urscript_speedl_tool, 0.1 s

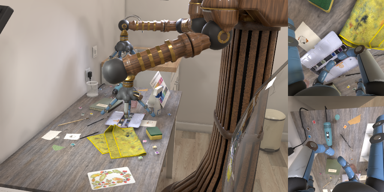R -132 535 2234, 0 100 0, 51 0 -86, 21, tips 0 -20 163, 144 0 160, 0 20 163, -146 0 157. L -74 692 1645, 0 100 -1, -7 -1 -100, 21, tips 0 20 163, 146 0 157, 0 -20 163, -143 0 160. Base. Camera 749, 1 33 95, 100 -3 0

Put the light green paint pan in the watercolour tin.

speedl(in_tool([0.000, 0.000, 0.000, 0.00, 0.00, 0.00]), a=5) # right
rq_move(228) # right
set_thumb([0.000, 0.000, 0.000]) # right
set_index([0.000, 0.000, 0.000]) # right
set_middle([0.000, 0.000, 0.000]) # right
set_ring([0.000, 0.000, 0.000]) # right
speedl(in_tool([0.024, 0.237, -0.019, 0.05, 0.02, -1.11]), a=5) # left
rq_move(228) # left
set_thumb([0.000, 0.000, 0.000]) # left
set_index([0.000, 0.000, 0.000]) # left
set_middle([0.000, 0.000, 0.000]) # left
set_ring([0.013, 0.000, 0.005]) # left
set_base([0.000, 0.000, 0.00])
